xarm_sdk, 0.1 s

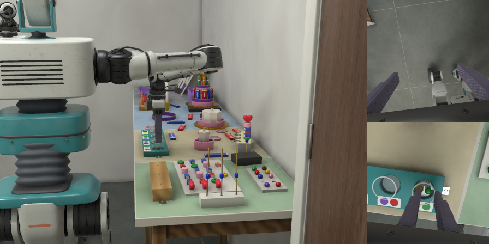R 371 -382 66, 0 0 -100, -100 1 0, 28. L 406 172 312, 0 0 -100, 0 -100 0, 128. Base. Camera -1308 -262 556, 96 -13 -24, -13 -99 0
right.set_servo_cartesian([370.5, -381.7, 66.3, 179.8, -0.2, -90.7])
right.set_gripper_position(185)
left.set_servo_cartesian([406.1, 171.8, 311.7, 179.9, 0.0, 0.1])
left.set_gripper_position(850)
base.move(0.0, 0.0, 0.0)

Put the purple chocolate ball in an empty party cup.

right.set_servo_cartesian([370.4, -381.8, 66.1, 179.8, -0.2, -90.7])
base.move(0.2, 0.0, 0.0)
